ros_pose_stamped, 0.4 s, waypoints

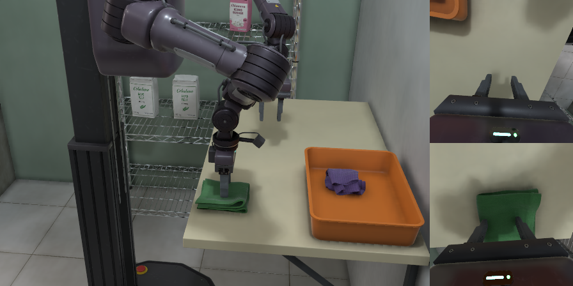R 261 -67 813, 0 0 -100, 1 -100 0, 62. L 372 224 896, 0 0 -100, -100 -7 0, 43. Base. Camera 371 -1217 1531, -11 89 -45, 99 12 0
right_pose: {position: {x: 0.2613, y: -0.0670, z: 0.8132}, orientation: {x: 1.000, y: 0.003, z: 0.001, w: 0.001}}
right_gripper: {position: 0.0625}
left_pose: {position: {x: 0.3716, y: 0.2244, z: 0.8958}, orientation: {x: 0.732, y: -0.681, z: 0.000, w: 0.003}}
left_gripper: {position: 0.0432}
base: {forward: 0.0000, left: 0.0000, turn_left: 0.000}

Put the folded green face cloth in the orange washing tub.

right_pose: {position: {x: 0.2612, y: -0.0672, z: 0.8006}, orientation: {x: 1.000, y: -0.004, z: 0.000, w: -0.002}}
right_gripper: {position: 0.0523}
left_pose: {position: {x: 0.3713, y: 0.2236, z: 0.8961}, orientation: {x: 0.732, y: -0.681, z: 0.000, w: 0.003}}
base: {forward: 0.0000, left: 0.0001, turn_left: 0.000}
